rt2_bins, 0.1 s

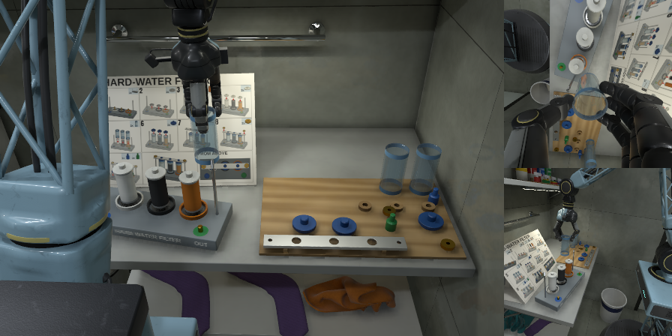R 643 -66 280, 3 -1 -100, 99 11 2, 52, tips 0 -35 175, 30 28 177, 0 40 179, -30 26 176. Base. Camera -258 -245 780, 81 7 -58, 6 -100 -3

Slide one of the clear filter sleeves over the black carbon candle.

0 123 147 130 128 128 128 192 128 128 128 128 128 128 128 128 128 128 128 128 128 128 128
